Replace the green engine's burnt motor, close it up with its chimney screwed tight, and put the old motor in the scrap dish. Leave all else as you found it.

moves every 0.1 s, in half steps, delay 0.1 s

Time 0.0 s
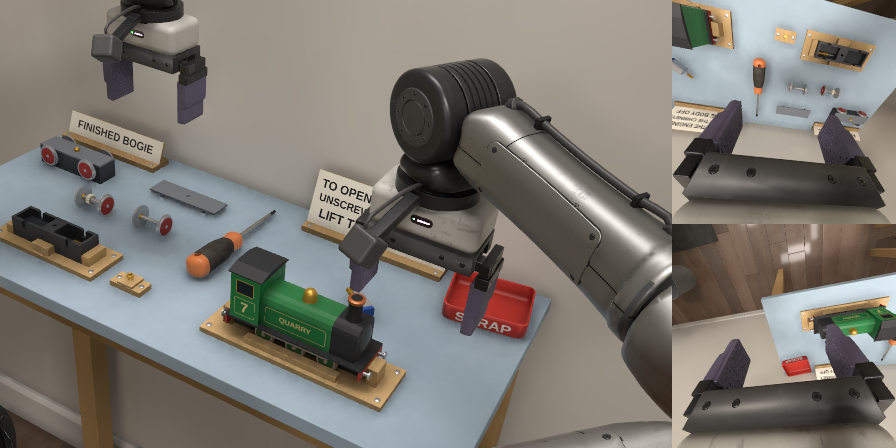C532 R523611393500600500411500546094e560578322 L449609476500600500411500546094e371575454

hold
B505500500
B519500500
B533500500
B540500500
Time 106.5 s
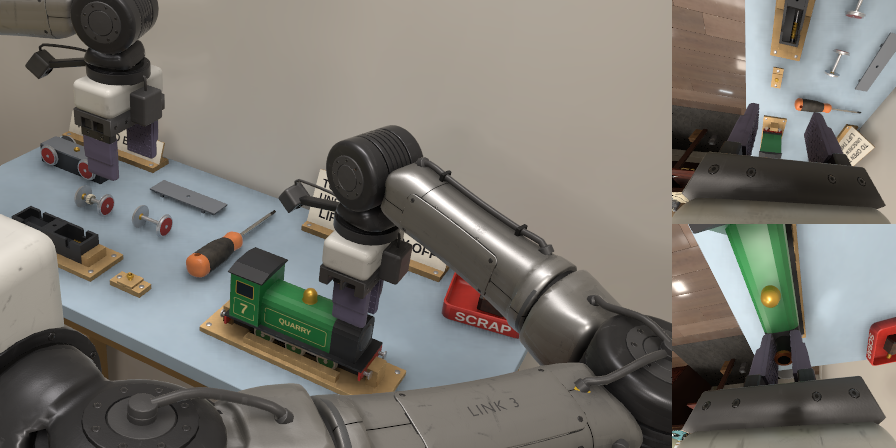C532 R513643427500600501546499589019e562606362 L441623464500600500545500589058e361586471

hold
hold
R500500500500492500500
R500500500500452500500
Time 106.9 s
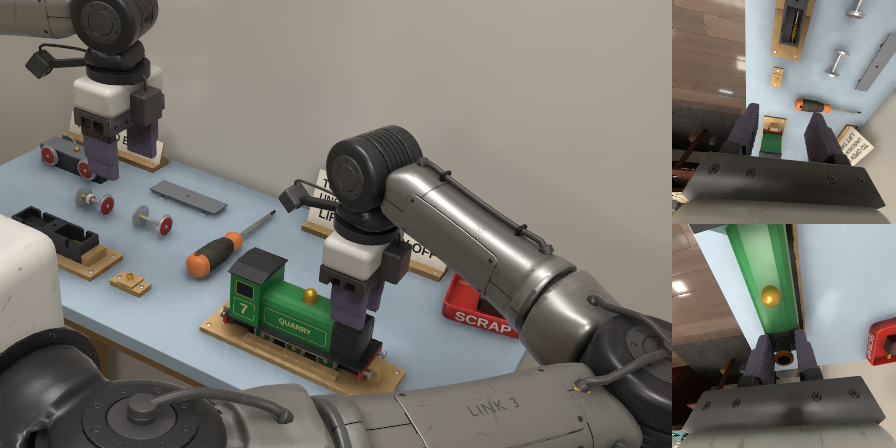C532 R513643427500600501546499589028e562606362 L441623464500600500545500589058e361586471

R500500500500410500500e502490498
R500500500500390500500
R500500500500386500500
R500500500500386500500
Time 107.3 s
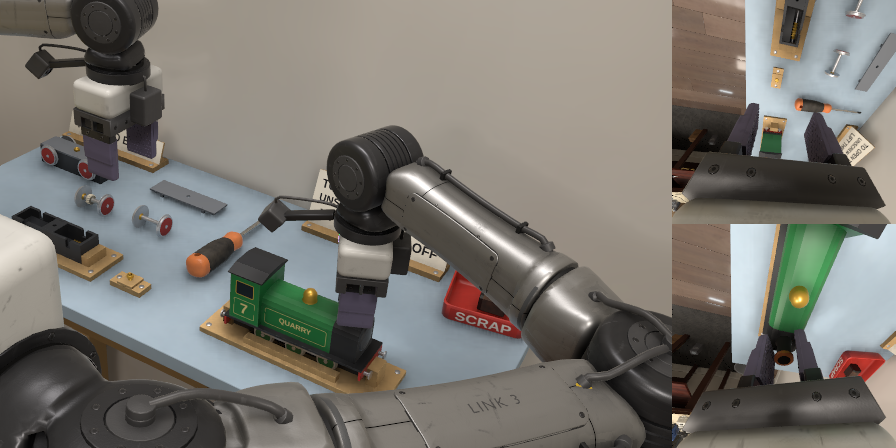C532 R513643427500600501482499598028e562605362 L441623464500600500545500589058e361586471

R500500500500386500500
R500500500500386500500
R500500500500386500500e500490502
R500500500500386500500
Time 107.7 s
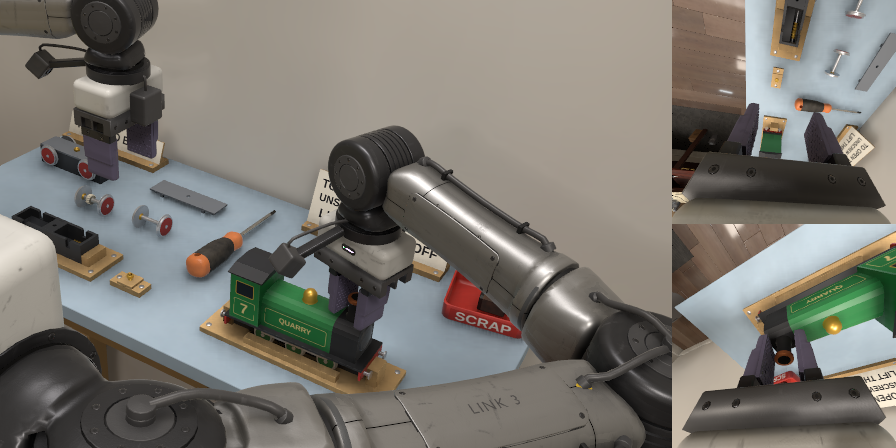C532 R513643427499600500414499550028e562604362 L441623464500600500545500589058e361586471

R500500500500386500500
R500502500498386500500
R500500500500386500500
R500500500500386500500e502492498
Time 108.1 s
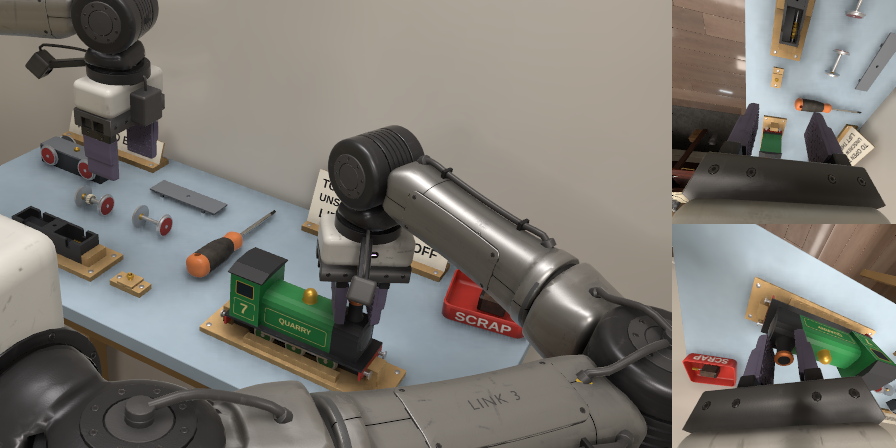C532 R513643427499600499405499468028e562604363 L441623464500600500545500589058e361586471

R500500500500386500500
R500500500500388500500
R500500500502386500500
R500500500502386500500
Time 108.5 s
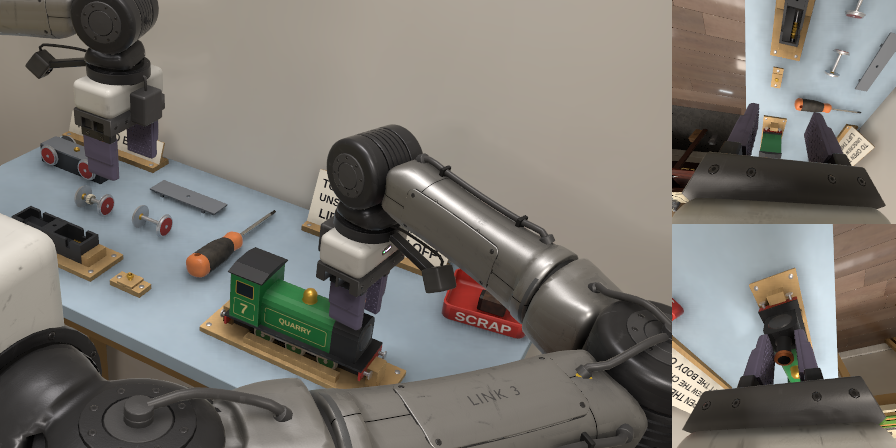C532 R513643427500600499462499408028e562603363 L441623464500600500545500589058e361586471

R500500500500386498500e500492502
R500500500500386498500
R500498500500386500500
R500500500500386500500
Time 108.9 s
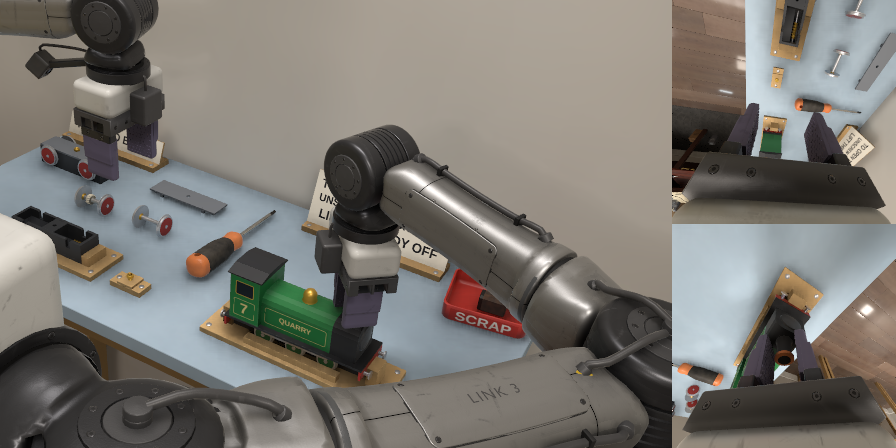C532 R513643427501600500545499411028e562602363 L441623464500600500545500589058e361586471

R500500500500388500500e500494500
R500500500500388500500
R500500500500386500500
R500500500500386500500
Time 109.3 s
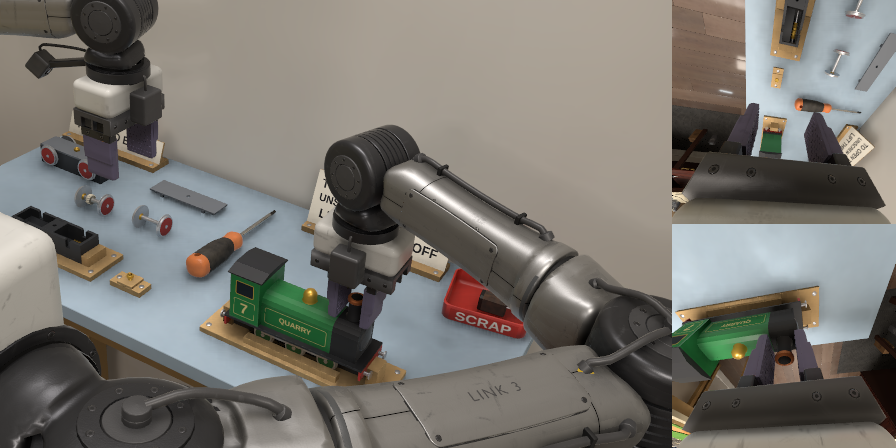C532 R513643427501600500597499475028e562602362 L441623464500600500545500589058e361586471

R500500500500394500500
R500500500500434500500
R500500500500476500500e500494500
hold
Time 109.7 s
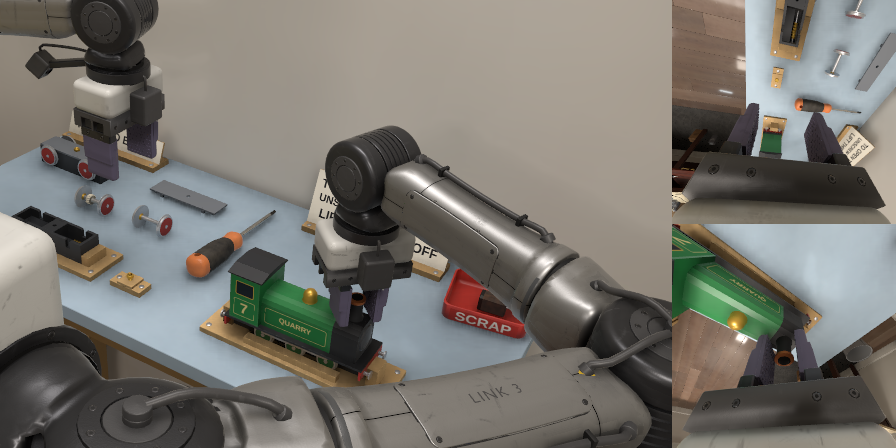C532 R513643427501600501593499536028e562601362 L441623464500600500545500589058e361586471

hold
R500500500500500500473
R500500500
hold
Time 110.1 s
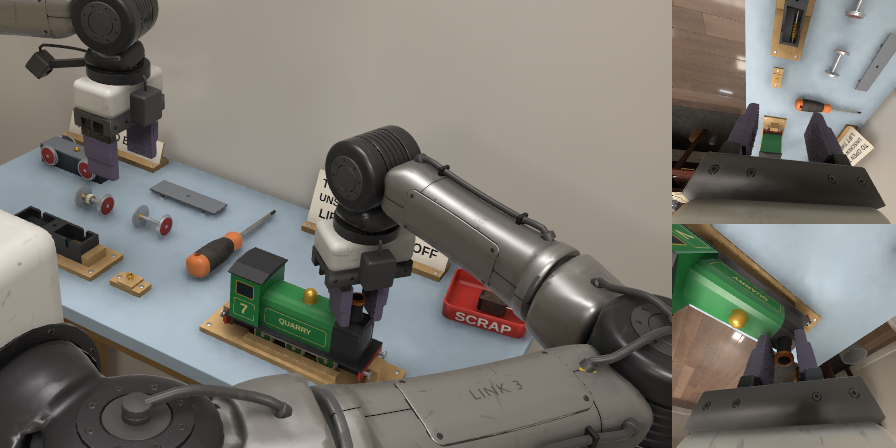C532 R513643427501600501593499536026e562601362 L441623464500600500545500589058e361586471

hold
hold
hold
R500500500500508500500
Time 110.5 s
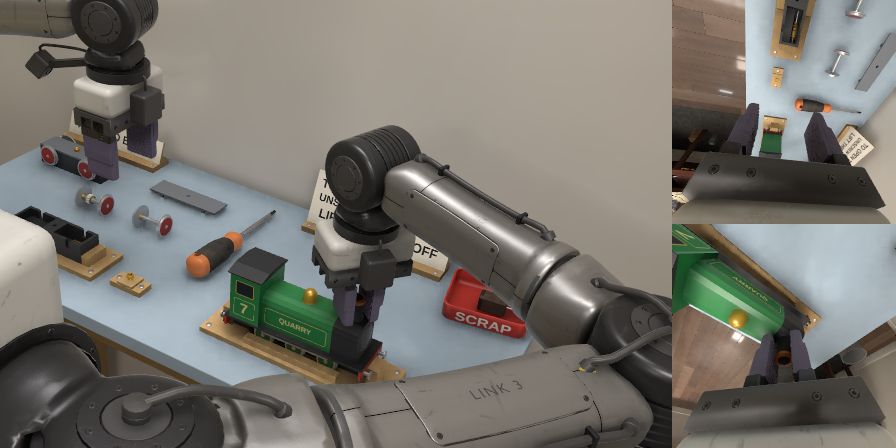C532 R513643427501600501593499536019e562601362 L441623464500600500545500589058e361586471

R500500500500548500500
R500500500500590500500
R500500500500610500500e500498502
R500500500500612500500
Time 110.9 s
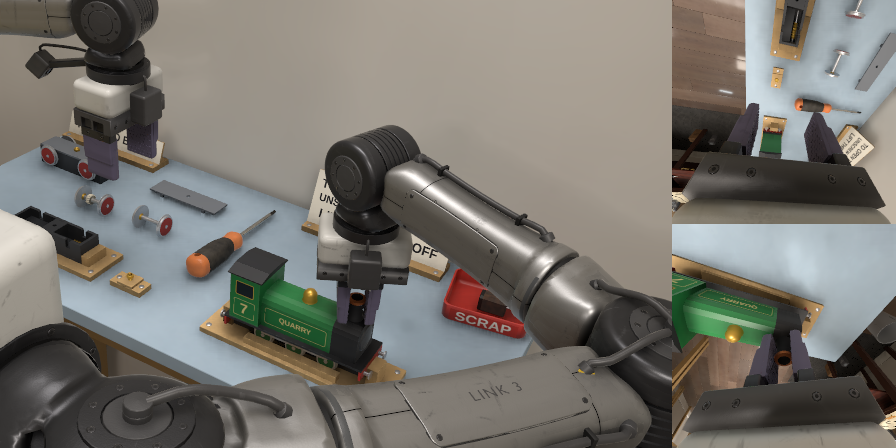C532 R513643427501600500598499481019e562601362 L441623464500600500545500589058e361586471

R500500500500612500500
R500500500500614500500
R500500500500614500500
R498500500500614500500e500502500
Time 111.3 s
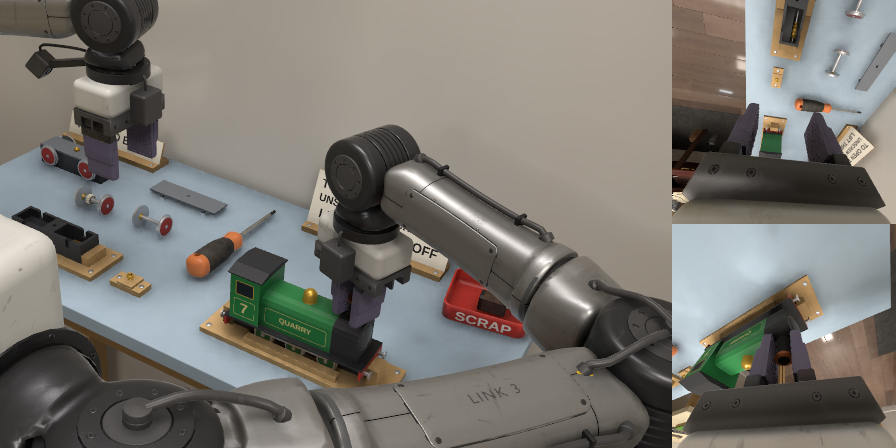C532 R513643427501600499550499413019e562602363 L441623464500600500545500589058e361586471

R498500500500614500500
R500500500500614500500
R500500502500614500500e500502500
R500500502500614500500
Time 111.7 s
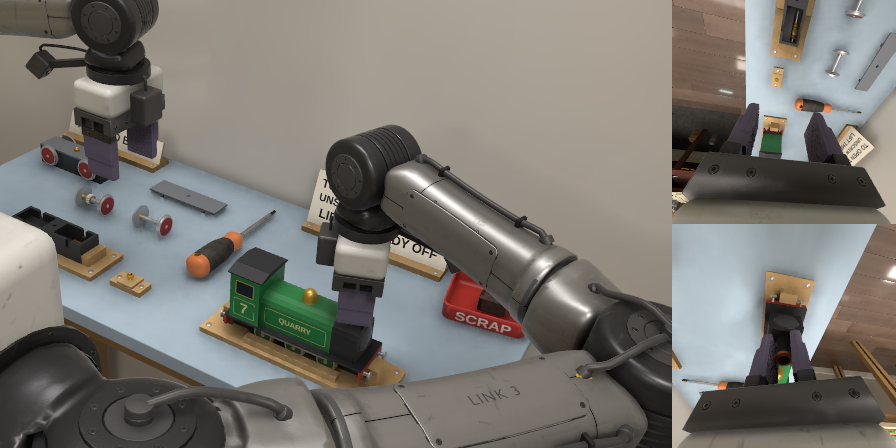C532 R513643427500600499468499405019e562603363 L441623464500600500545500589058e361586471

R500500502500614500500
R498500500500614500500e500500500
R498500500500614500500
R500500502500612500500
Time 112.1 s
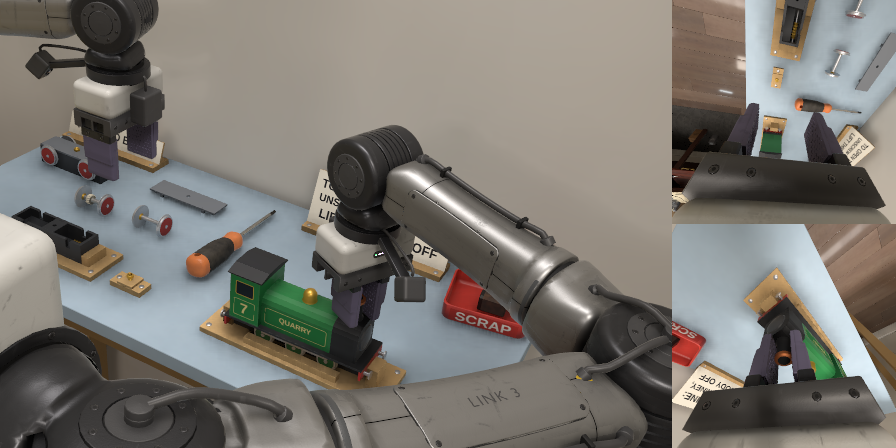C532 R513643427499600499407499463019e562603362 L441623464500600500545500589058e361586471

R500500502500614500500
R500500502500614500500
R500500500500614500500e502498496
R500500500500614500500
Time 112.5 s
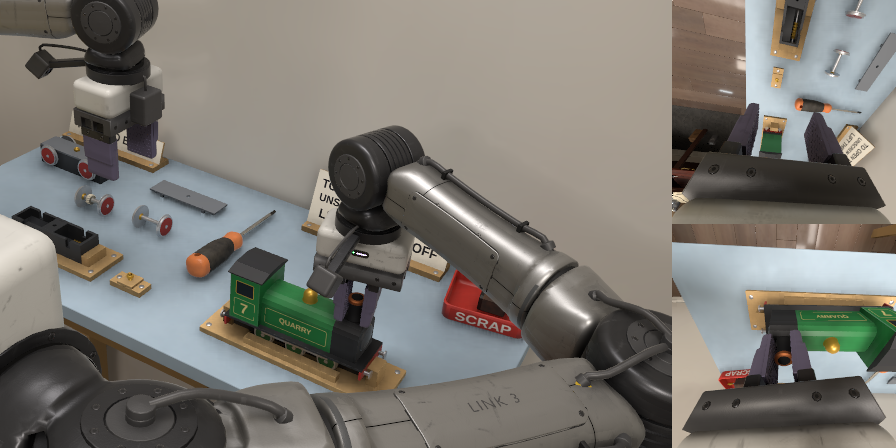C532 R513643427499600500411499545019e562604362 L441623464500600500545500589058e361586471

R500500500500614500500
R500500500500614500500
R500500500500614500500
R500500500500614500500e500498500
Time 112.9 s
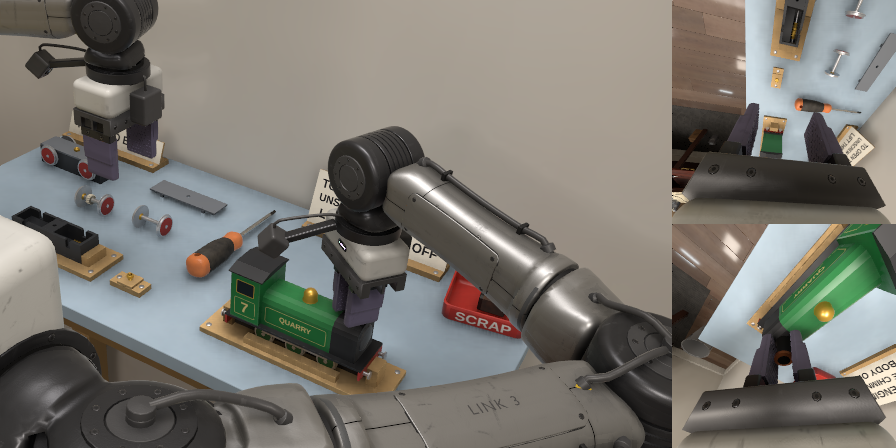C532 R513643427499600501475499597019e562606362 L441623464500600500545500589058e361586471

R500500502500614500500
R500500502500608500500
R500500502500568500500
R500500500500526500500
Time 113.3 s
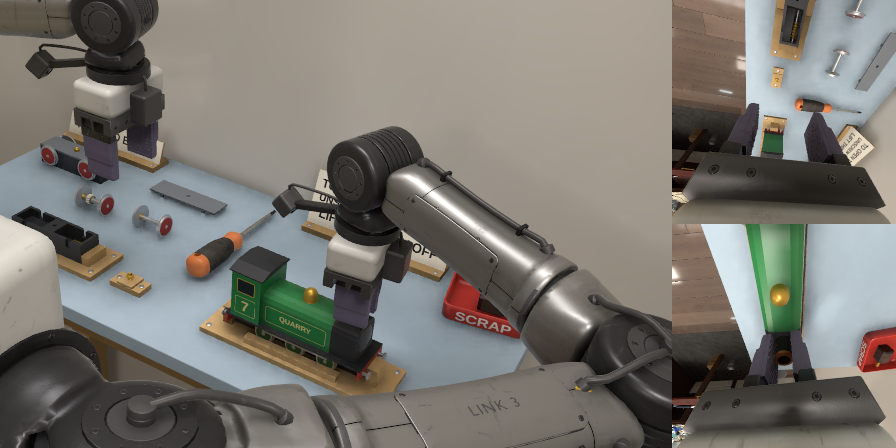C532 R513643427500600501544499590019e562606362 L441623464500600500545500589058e361586471

hold
hold
R500500500500500500526
hold
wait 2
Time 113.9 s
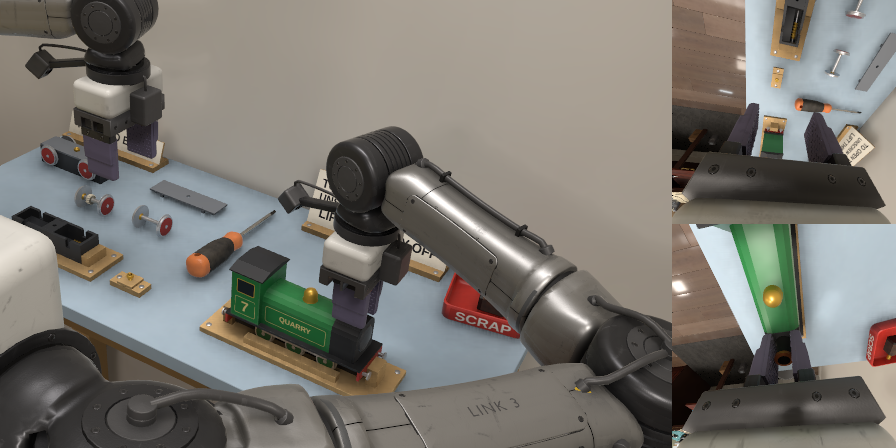C532 R513643427500600501546499589019e562606362 L441623464500600500545500589058e361586471

hold
hold
hold
hold
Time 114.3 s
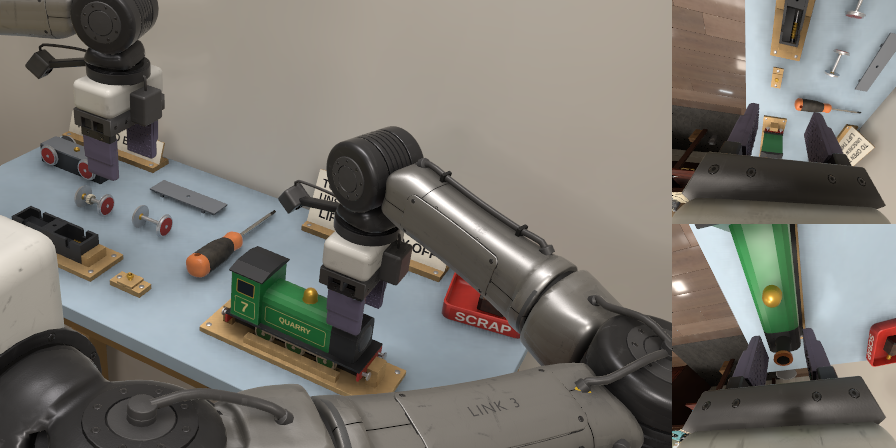C532 R513643427500600501546499589045e562606362 L441623464500600500545500589058e361586471

R500498500
R500486500
R500470500
R500454498500496500500
R503444492500492500500
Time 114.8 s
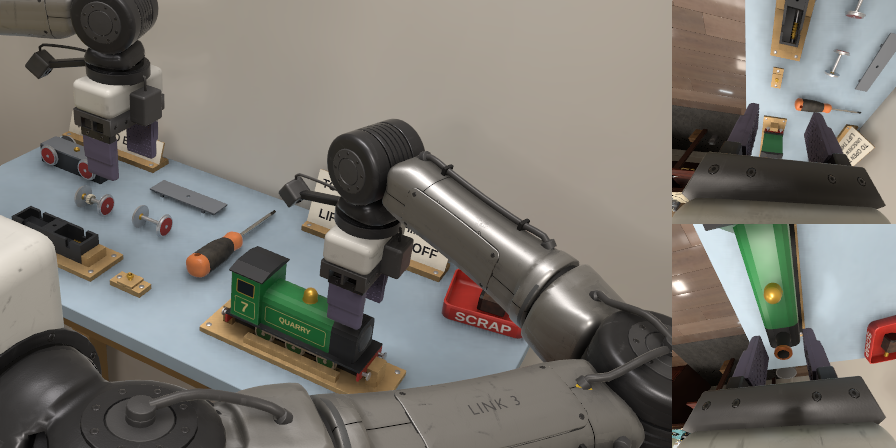C532 R513639427500600501546499589045e562603362 L441623464500600500545500589058e361586471

R511442471500482500500
R518442448500474500500
R524448430498468500500
R524452424500466500500
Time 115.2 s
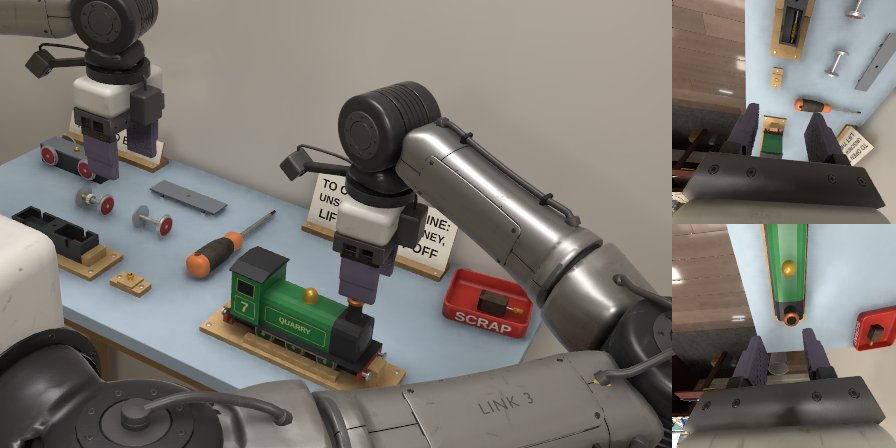C532 R515626419500600501531499595045e565597354 L441623464500600500545500589058e361586471

R524458426500468500500
R522462430498472500500
R518472446498478500500
R512484465500484500500
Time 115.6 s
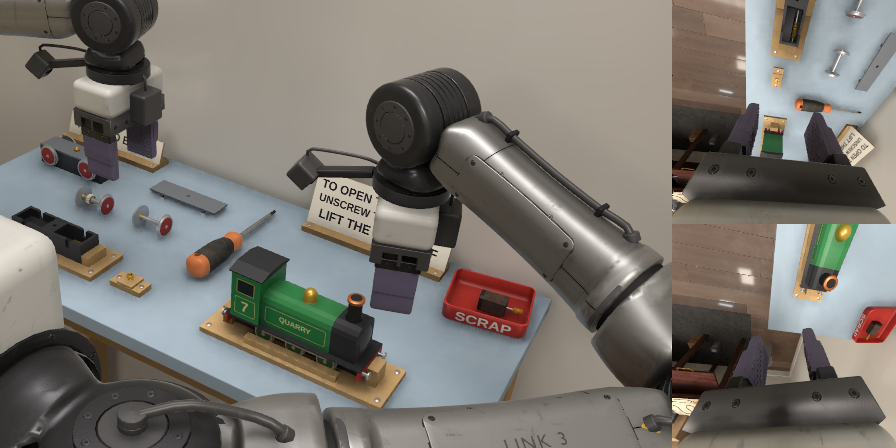C532 R520617404500600501509499600045e569594341 L441623464500600500545500589058e361586471

R506492485
hold
R500500500
hold
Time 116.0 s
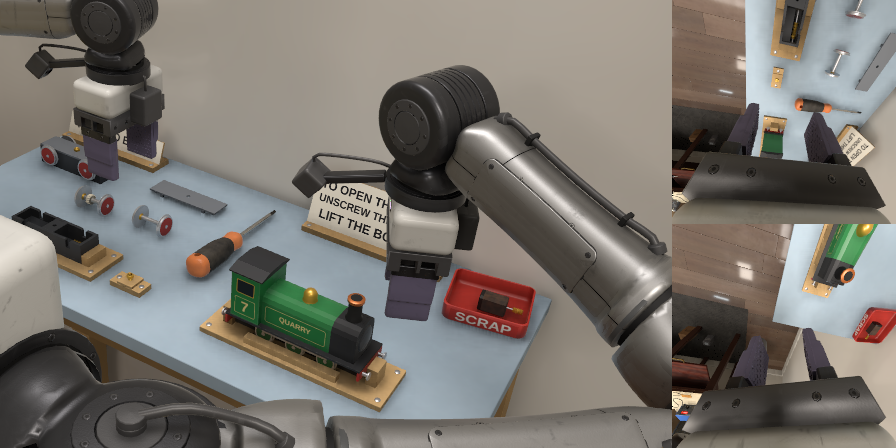C532 R521615401500600501504499600045e569594338 L441623464500600500545500589058e361586471

hold
R500500500
hold
hold
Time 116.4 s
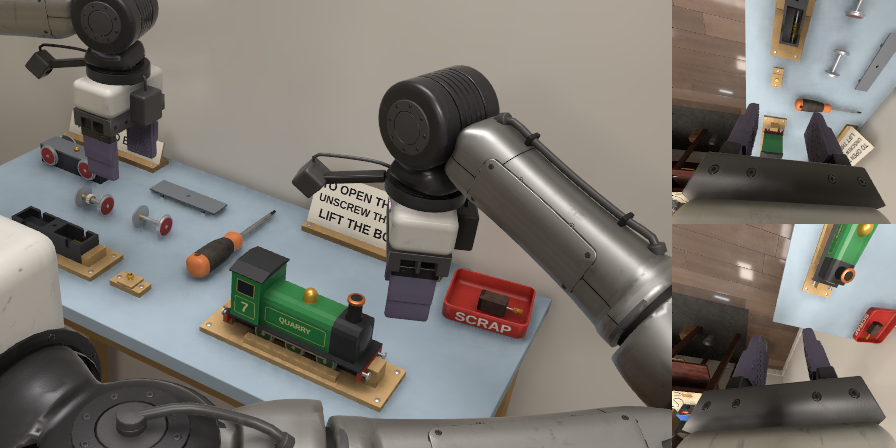C532 R521616400500600501504499600045e569594338 L441623464500600500545500589058e361586471

hold
hold
hold
hold
